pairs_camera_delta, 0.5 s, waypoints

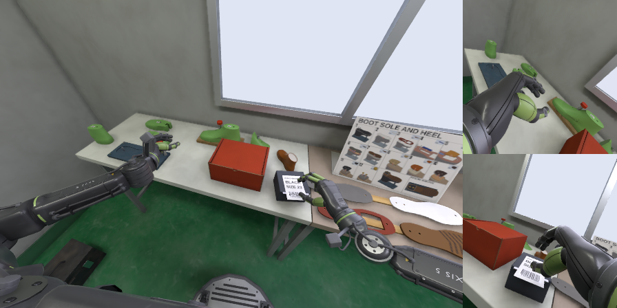R 251 119 545, -38 1 92, 4 -100 3, 34, tips 15 23 125, 23 71 125, 6 71 125, -10 40 66, -21 39 59. L -238 -52 628, 52 -22 83, 79 50 -37, 30, tips 15 -24 125, 24 -70 125, 7 -69 125, -10 -40 66, -22 -39 59. Base. Camera 608, 0 -71 -70

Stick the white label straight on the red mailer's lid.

R: position x=+13 y=+69 z=+0 rotation rx=+7.4 ry=-4.6 rz=+0.7 thumb thumb_x=+0 thumb_y=-1 thumb_z=-1 index index_x=+0 index_y=+0 index_z=+0 middle middle_x=+1 middle_y=+0 middle_z=+0 ring ring_x=+0 ring_y=+0 ring_z=+0 little little_x=+0 little_y=+0 little_z=+0 | L: position x=+0 y=+0 z=-1 grip=+1 thumb thumb_x=+0 thumb_y=+0 thumb_z=+0 index index_x=+0 index_y=+0 index_z=+0 middle middle_x=+0 middle_y=+0 middle_z=+0 ring ring_x=+0 ring_y=+0 ring_z=+0 little little_x=+0 little_y=+0 little_z=+0 | base forward=+0 left=+0 turn_left=+0.0
